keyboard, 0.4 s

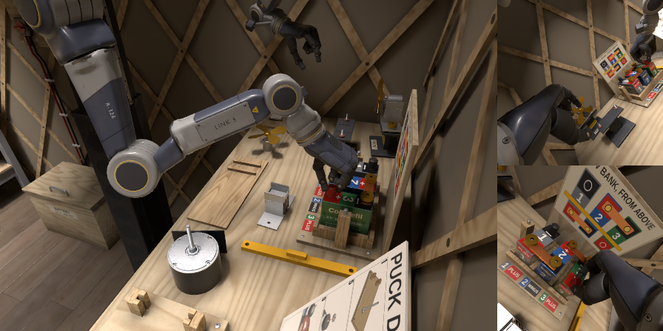R 156 442 541, -3 100 0, 98 3 -21, 5, tips 15 32 124, 16 60 125, 7 45 63, -10 43 56, -22 42 51. L 168 314 980, 36 85 -37, -59 52 61, 31, tips 15 -15 125, 15 -78 125, 6 -43 74, -10 -41 66, -22 -39 59. Base. Camera 574, -3 57 82, 100 5 0

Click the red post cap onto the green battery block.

R> r1 w1 x5 thumb -5 -40 21 index -8 37 22 L> x1
